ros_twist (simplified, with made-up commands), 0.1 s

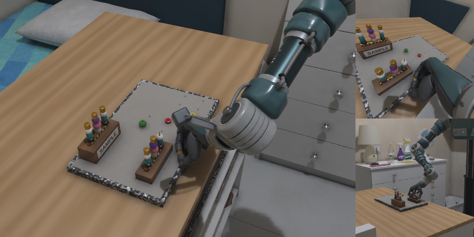R 496 -36 13, 34 24 -91, 57 -82 0, 3, tips 18 32 107, 19 56 108, 6 44 73, -10 40 66, -21 39 59. Base. Camera 276 401 571, 33 -66 -68, -90 -45 -1

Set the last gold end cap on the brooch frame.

twist: {linear: {x: 0.000, y: 0.000, z: 0.000}, angular: {x: 0.00, y: 0.00, z: 0.00}}
gripper: {position: 0.001}
thumb: {thumb_x: 0.000, thumb_y: 0.000, thumb_z: 0.000}
index: {index_x: 0.000, index_y: 0.000, index_z: 0.000}
middle: {middle_x: 0.000, middle_y: 0.000, middle_z: 0.000}
ring: {ring_x: 0.000, ring_y: 0.000, ring_z: 0.000}
little: {little_x: 0.000, little_y: 0.000, little_z: -0.012}
cmd_vel: {linear: {x: 0.000, y: 0.000}, angular: {z: 0.00}}
